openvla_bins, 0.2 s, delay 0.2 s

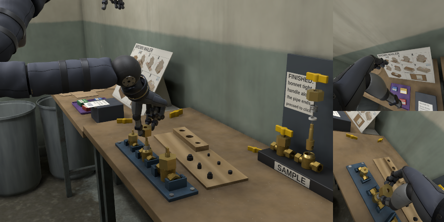R -58 47 989, -3 91 41, 53 -34 78, 28, tips 15 24 124, 24 67 125, 7 68 125, -10 42 56, -22 42 51. L -215 -420 1431, 2 95 30, -48 27 -83, 96, tips 15 12 123, 21 -106 124, 4 -106 125, -13 -107 122, -28 -104 102. Base. Camera 448, -3 -95 -30

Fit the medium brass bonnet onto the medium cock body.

128 132 128 128 129 128 36 128 128 128 128 128 128 128 128 128 128 128 128 128 128 128 128 128 128 128 128 128 255 128 128 128 128 128 128 128 128 128 128 128 128 128 128 128 128 128 128
